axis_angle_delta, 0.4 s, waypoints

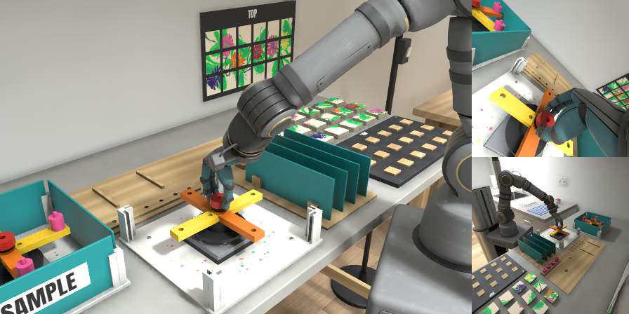R 442 134 83, -1 2 -100, 87 -50 -2, 25, tips 13 22 104, 20 59 105, 6 59 105. Base. Camera 133 714 478, 39 -81 -43, -90 -43 0

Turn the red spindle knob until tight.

position: 0.1 -0.2 0.0; rotation: -0.02 0.00 -1.00 66.8; gripper: 0.9; thumb: 0.1 1.0 -0.3; index: -0.1 -0.7 -0.2; middle: 0.0 -0.5 -0.2
base: 0.0 0.0 0.0
